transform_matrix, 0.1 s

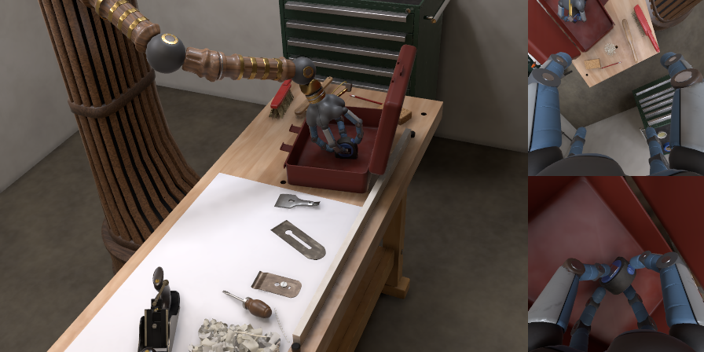R 881 -80 52, 41 9 -91, 22 -98 0, 38, tips 0 -28 178, 47 0 178, 0 30 178, -44 0 179. L 797 267 538, 0 -1 -100, -95 -30 0, 195, tips 0 110 179, 110 0 179, 0 -110 179, -110 0 179. Camera 1497 -1628 1215, -41 68 -61, 89 45 -9
right matrix: 0.886 0.217 0.410 0.881 0.197 -0.976 0.092 -0.080 0.420 -0.001 -0.907 0.052; gripper: 0.038; thumb: 0.000 -0.028 0.178; index: 0.047 0.000 0.178; middle: 0.000 0.030 0.178; ring: -0.044 0.000 0.179
left matrix: 0.301 -0.954 0.005 0.797 -0.954 -0.301 -0.014 0.267 0.014 -0.001 -1.000 0.538; gripper: 0.195; thumb: 0.000 0.110 0.179; index: 0.110 0.000 0.179; middle: 0.000 -0.110 0.179; ring: -0.110 0.000 0.179

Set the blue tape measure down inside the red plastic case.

right matrix: 0.886 0.217 0.410 0.880 0.197 -0.976 0.092 -0.080 0.421 -0.001 -0.907 0.059; gripper: 0.078; thumb: 0.000 -0.051 0.179; index: 0.066 0.000 0.179; middle: 0.000 0.052 0.179; ring: -0.061 0.000 0.179
left matrix: 0.301 -0.954 0.006 0.796 -0.954 -0.301 -0.014 0.267 0.015 -0.002 -1.000 0.539
